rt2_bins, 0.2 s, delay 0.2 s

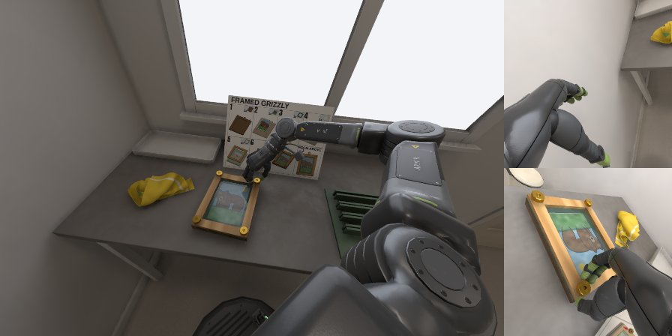R 427 -341 49, 0 1 -100, 22 97 1, 29, tips 15 24 124, 24 68 125, 6 68 125, -10 43 57, -22 41 51. L 297 406 349, 0 0 -100, -100 0 0, 96, tips 15 12 123, 21 -106 124, 4 -106 125, -13 -107 122, -28 -104 102. Base. Head -36 41. Camera 108 -50 541, 55 -45 -71, -59 -81 6

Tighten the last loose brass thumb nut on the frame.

0 128 128 129 127 126 171 173 128 128 128 127 129 128 128 128 128 128 131 129 128 128 130 128 128 128 128 128 128 0 128 128 128 128 128 128 128 128 128 128 128 128 128 128 128 128 128 128 128 128
